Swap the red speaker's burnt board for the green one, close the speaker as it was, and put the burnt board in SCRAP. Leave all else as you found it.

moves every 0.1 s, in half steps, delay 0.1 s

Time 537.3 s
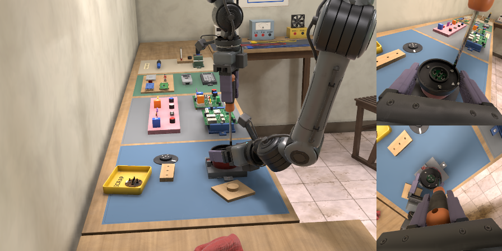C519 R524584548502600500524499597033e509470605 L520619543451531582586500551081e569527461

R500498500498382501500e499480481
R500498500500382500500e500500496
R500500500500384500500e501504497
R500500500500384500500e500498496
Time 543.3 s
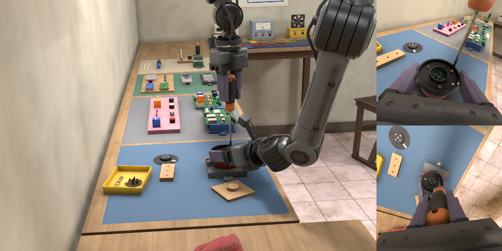C519 R524584548502600499576499565033e510478612 L520619543451531582586500551081e569527461

R499500498500428500500
R500500500500404500500
R500500500500418500500e495470476
R500498500500444500500
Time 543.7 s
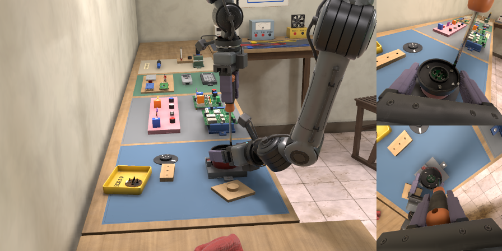C519 R524584548502600500529499596033e509473607 L520619543451531582586500551081e569527461

R500498500500458500500
R502500499500462500500
R502500499500462500500
R500500500500456500500
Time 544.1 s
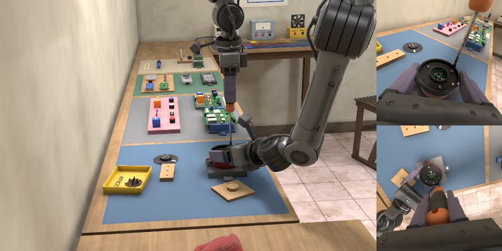C519 R524584548502600501497499600033e509470604 L520619543451531582586500551081e569527461

R500500500500428500500
R500500500500404500500e499486487
R500498500500418500500
R502500499500446500500e501506502
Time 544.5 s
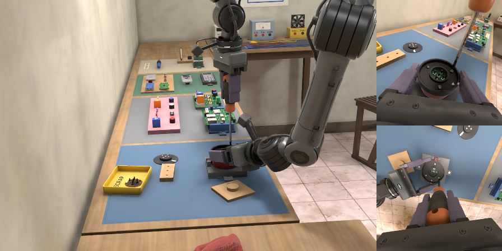C519 R524584548501600502439499579033e509467601 L520619543451531582586500551081e569527461

R500500500500458500500
R501500502500462500500e500500500
R499498498500462500500
R502500499500456500500e500500500
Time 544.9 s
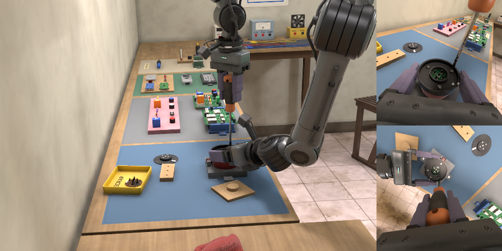C519 R524584548500600502420499560033e509467601 L520619543451531582586500551081e569527461

R500500500500428500500e500498500
R500500500500398500500e500500500
R499500498500384500500
R501500502500382500500e499478487
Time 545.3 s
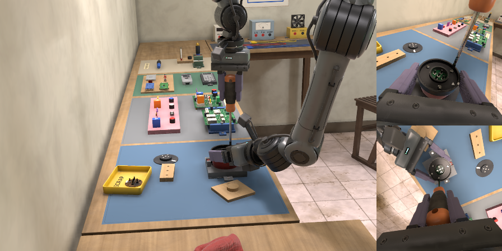C519 R524584548499600502400499502033e509466600 L520619543451531582586500551081e569527461

R498498501500382500500e499474487
R500502500500390500500e499492498
R499508498500432500500e499510509
R500516500500486500500e501534519
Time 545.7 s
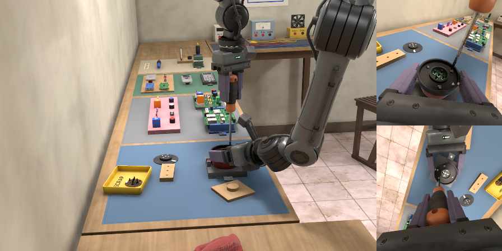C519 R524584548498600501430499428033e509464599 L520619543451531582586500551081e569527461

R501512497500546500500e502546527
R500508500500594500500
R500508500498616501500
R500508500498620501500
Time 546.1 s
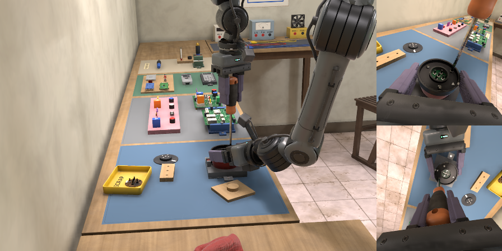C519 R524585548499600502407500464033e510473605 L520619543451531582586500551081e569527461

R500508500498620501500
R500508500498620501500
R500508500500620500500e508530516
R500508500500620500500e508526514
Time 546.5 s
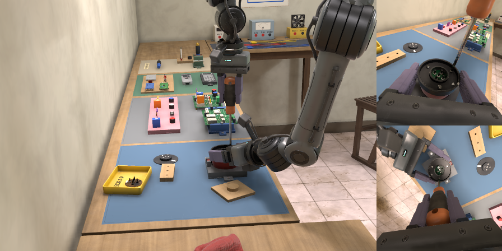C519 R524585548501600502419499559033e511481610 L520619543451531582586500551081e569527461

R500508500500622500500
R500508500500622500500
R500508500500620500500
R501508502500620500500e510522520
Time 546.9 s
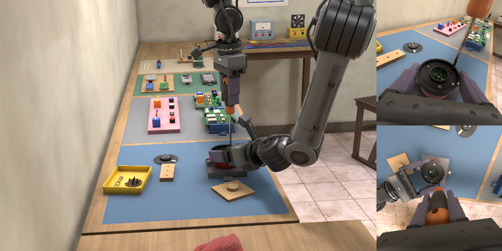C519 R524586548502600501485499599033e514489614 L520619543451531582586500551081e569527461

R501508502500620500500e505512513
R503508501500616500500e509518512
R503508501500588500500e506512509
R503508501500558500500
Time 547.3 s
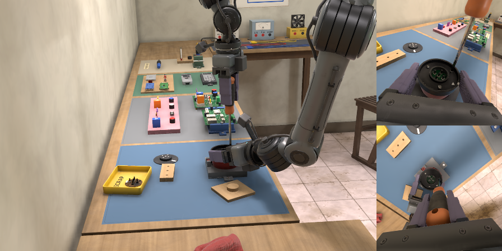C519 R524586548502600499564499577033e515491616 L520619543451531582586500551081e569527461

R502508499500544500500
R503508501500540500500e503506503
R503506501500540500500e496492501
R503506501500542500500
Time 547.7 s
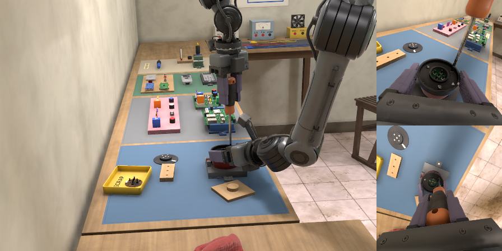C519 R524586548502600498587499549033e515491617 L520619543451531582586500551081e569527461

R502508499500542500500
R502508499500540500500
R503508501499540498500
R501508502497542499500e505508507
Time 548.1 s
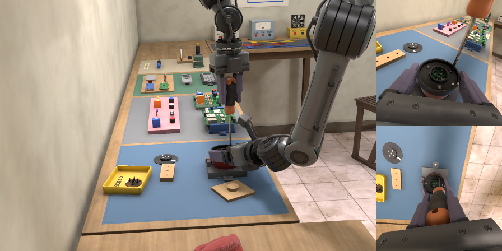C519 R524586548501600498598499521033e516493618 L520619543451531582586500551081e569527461

R503508501498542501500e499498503
R502508499500546500500e497494499
R502508499500574500500e503508503
R503508501500604500500e510518509
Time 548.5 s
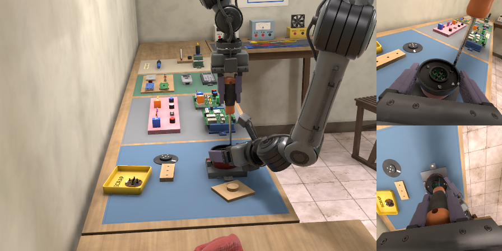C519 R524586548501600498600499490033e516492618 L520619543451531582586500551081e569527461

R503506501498616501500e507512506
R503506501497612499500
R502506499499572498500
hold
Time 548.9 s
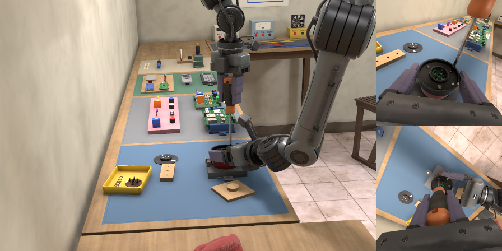C519 R524586548499600498563499422033e517495619 L520619543451531582586500551081e569527461

hold
R502506499498502501500
hold
hold
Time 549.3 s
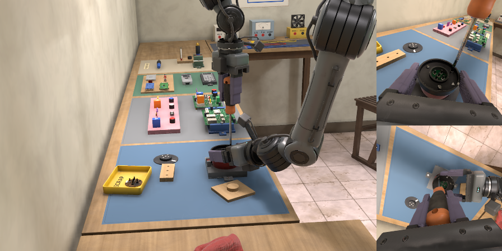C519 R524586548499600498559499419033e517496619 L520619543451531582586500551081e569527461

R502498499e493488498
R502490499500492500500e485472495
R501488497500452500500e481462490
R499494498500408500500e480458488
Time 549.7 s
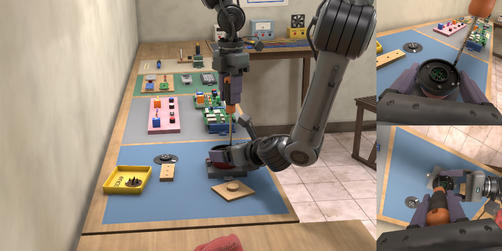C519 R524584548499600498565499424033e515491618 L520619543451531582586500551081e569527461

R498498501500386500500
R500498500500382500500
R502500499500382500500
R501500497500382500500
